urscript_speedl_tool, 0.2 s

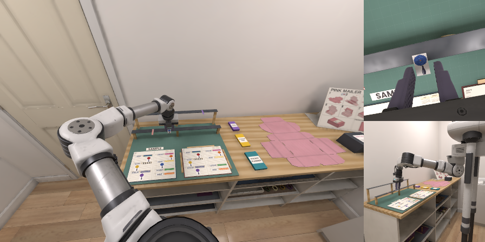R -78 528 571, -1 98 19, 100 -1 9, 29. Base. Camera 1477, 0 63 78, 100 0 0

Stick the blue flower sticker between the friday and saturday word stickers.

speedl(in_tool([0.002, -0.008, -0.001, -0.01, 0.02, 0.00]), a=5)
rq_move(188)
set_base([0.000, 0.000, 0.00])
